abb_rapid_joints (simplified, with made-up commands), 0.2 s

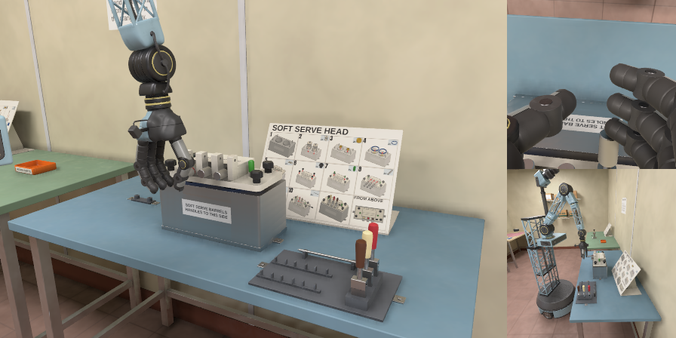R joints -7 33 -7 134 -3 12 -103, 522 -20 193, 3 -8 -100, -29 95 -8, 29, tips 0 -27 175, 30 25 178, 0 25 177, -30 26 178. Torso joints 607. Base. Camera 7 -876 486, 66 71 -26, 73 -68 -3
MoveAbsJ [-7.0,32.5,-7.4,134.0,-3.1,12.3,-103.0], v10, fine, tool0;
g_MoveTo 29.2;
Set_thumb [0.0,-27.1,175.4];
Set_index [30.3,25.4,177.8];
Set_middle [0.0,25.4,177.5];
Set_ring [-30.3,25.9,177.9];
Set_torso [607.1];
Set_base [0.0,0.0,0.0];

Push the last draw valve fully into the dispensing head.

MoveAbsJ [-7.3,32.2,-7.4,132.7,-3.1,13.8,-102.7], v60, fine, tool0;
g_MoveTo 29.1;
Set_thumb [0.0,-26.5,175.2];
Set_index [30.3,24.7,177.7];
Set_middle [0.0,25.5,177.4];
Set_ring [-30.3,25.8,177.8];
